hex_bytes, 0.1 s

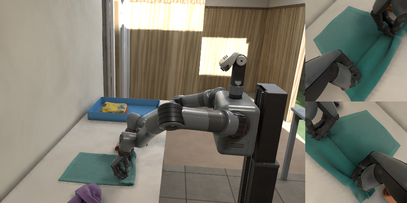R -106 771 1362, 38 92 -3, -91 36 -20, 0, tips 17 49 120, 24 55 124, 6 59 125, -13 50 121. L -115 772 1190, 38 92 -3, 87 -37 -33, 0, tips 16 -43 122, 24 -52 125, 6 -50 125, -13 -51 121. Base. Camera 1605, 1 30 95, 100 -3 0

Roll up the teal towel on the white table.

7F281B7FA7D77F1804FFF7FC7DF8107FF8148008008008008008008007F57E08058447E37FEFFF80082881980C7E080C8007ED8018017EF801800800800
